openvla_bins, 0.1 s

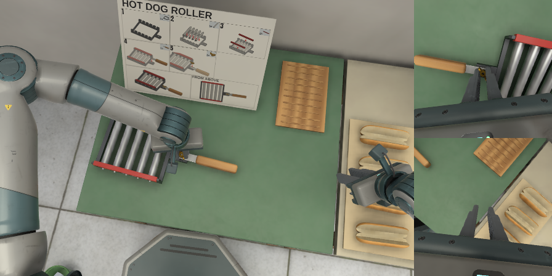R 358 96 923, -13 -2 99, 92 -37 11, 24. L -75 48 1063, 1 29 96, -100 8 -2, 14. Base. Camera 1911, -1 -30 -96

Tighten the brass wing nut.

128 128 128 128 128 128 49 128 128 128 127 120 101 28 128 128 128
